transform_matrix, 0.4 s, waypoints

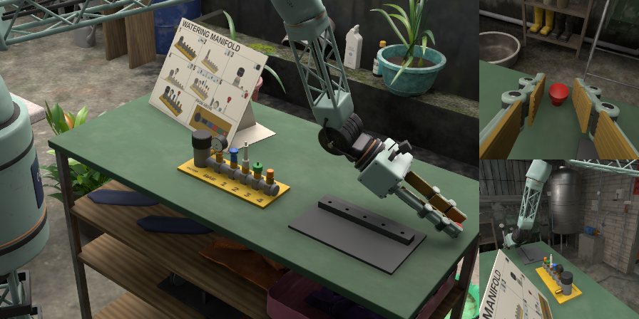R 1069 -328 39, 64 -59 -50, -68 -73 0, 44. Base. Camera 217 -1399 976, 25 82 -52, 96 -29 1
matrix: 0.365 -0.679 0.637 1.069 -0.339 -0.734 -0.588 -0.328 0.867 -0.001 -0.498 0.039; gripper: 0.044
base: 0.000 0.000 0.000

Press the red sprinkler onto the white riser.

matrix: 0.365 -0.679 0.637 1.069 -0.339 -0.734 -0.588 -0.328 0.867 -0.002 -0.498 0.040; gripper: 0.000
